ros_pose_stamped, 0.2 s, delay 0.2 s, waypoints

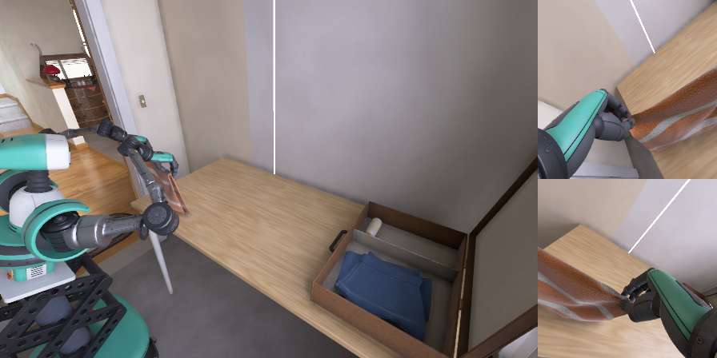R 530 -150 239, 16 2 -99, 97 -16 15, 0, tips 18 43 122, 22 60 127, 3 57 126, -13 51 122, -27 52 109. L 569 97 239, 15 -8 -99, -98 15 -16, 0, tips 20 -48 121, 16 -62 126, 4 -53 124, -12 -51 122, -28 -53 110. Base. Camera -3 -1111 785, 69 52 -50, 60 -80 -1
right_pose: {position: {x: 0.5302, y: -0.1503, z: 0.2391}, orientation: {x: 0.760, y: 0.645, z: 0.069, w: 0.043}}
right_gripper: {position: 0.0004}
right_thumb: {thumb_x: 0.0182, thumb_y: 0.0431, thumb_z: 0.1224}
right_index: {index_x: 0.0221, index_y: 0.0601, index_z: 0.1266}
right_middle: {middle_x: 0.0033, middle_y: 0.0569, middle_z: 0.1256}
right_ring: {ring_x: -0.0126, ring_y: 0.0508, ring_z: 0.1220}
right_little: {little_x: -0.0273, little_y: 0.0521, little_z: 0.1094}
left_pose: {position: {x: 0.5694, y: 0.0969, z: 0.2388}, orientation: {x: -0.648, y: 0.757, z: -0.078, w: 0.030}}
left_gripper: {position: 0.0000}
left_thumb: {thumb_x: 0.0204, thumb_y: -0.0475, thumb_z: 0.1214}
left_index: {index_x: 0.0161, index_y: -0.0618, index_z: 0.1262}
left_middle: {middle_x: 0.0041, middle_y: -0.0534, middle_z: 0.1244}
left_ring: {ring_x: -0.0123, ring_y: -0.0505, ring_z: 0.1217}
left_little: {little_x: -0.0277, little_y: -0.0526, little_z: 0.1095}
base: {forward: 0.0000, left: 0.0000, turn_left: 0.000}

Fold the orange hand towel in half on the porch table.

right_pose: {position: {x: 0.5170, y: -0.1545, z: 0.2840}, orientation: {x: 0.752, y: 0.655, z: 0.059, w: 0.030}}
right_gripper: {position: 0.0000}
right_thumb: {thumb_x: 0.0193, thumb_y: 0.0712, thumb_z: 0.1070}
right_index: {index_x: 0.0192, index_y: 0.0373, index_z: 0.1173}
right_middle: {middle_x: 0.0043, middle_y: 0.0476, middle_z: 0.1211}
right_ring: {ring_x: -0.0125, ring_y: 0.0513, ring_z: 0.1218}
right_little: {little_x: -0.0271, little_y: 0.0535, little_z: 0.1095}
left_pose: {position: {x: 0.5424, y: 0.0943, z: 0.2835}, orientation: {x: -0.655, y: 0.752, z: -0.066, w: 0.020}}
left_thumb: {thumb_x: 0.0199, thumb_y: -0.0716, thumb_z: 0.1076}
left_index: {index_x: 0.0196, index_y: -0.0379, index_z: 0.1170}
left_middle: {middle_x: 0.0044, middle_y: -0.0467, middle_z: 0.1208}
left_little: {little_x: -0.0276, little_y: -0.0531, little_z: 0.1095}
